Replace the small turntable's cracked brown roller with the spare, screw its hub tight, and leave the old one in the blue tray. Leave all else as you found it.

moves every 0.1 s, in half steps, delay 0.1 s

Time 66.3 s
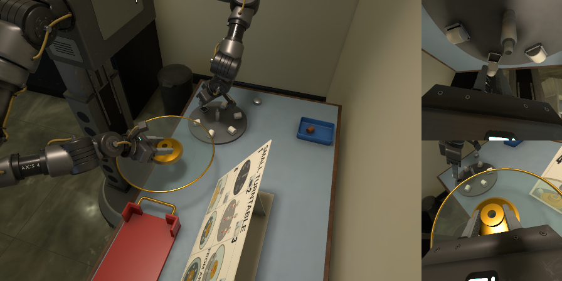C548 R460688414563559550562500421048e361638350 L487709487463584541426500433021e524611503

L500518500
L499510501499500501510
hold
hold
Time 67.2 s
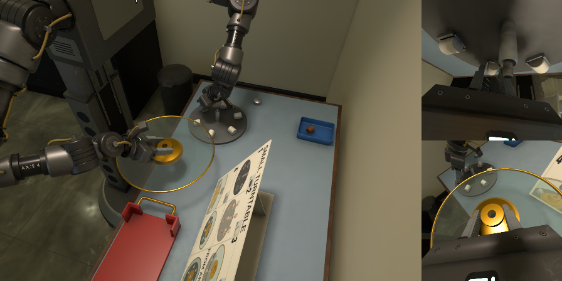C548 R460688413563559550562500421048e361638350 L486712487463584540426499433031e523613503

L526450508498490493500
L547452515496480487500
L563464516494472483500
R501492504 L565480516493466482500
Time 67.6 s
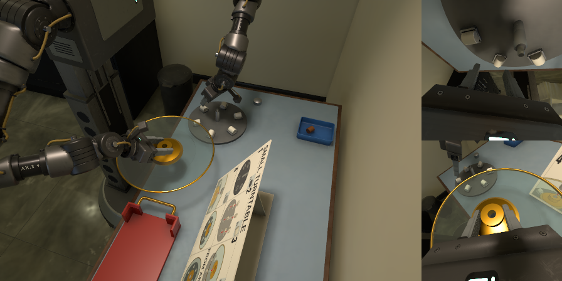C548 R460688413563559550562500421048e361638350 L493704488465587536432502427052e528607509

R515492522 L565492516493464482500
R529494545 L568496516494464480500
R545494568 L568500516494464480500
R555492578 L570502517494464480500
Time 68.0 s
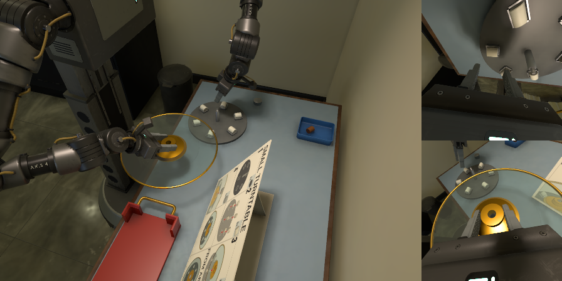C548 R464688419563560549562500421048e364642352 L506702491469592524451506413052e533602522

R558490581 L570504517493464479500
R557492582 L568506516493464479500e508488552
R555494581 L568506516493464479500
R557492582 L570506514494464480500
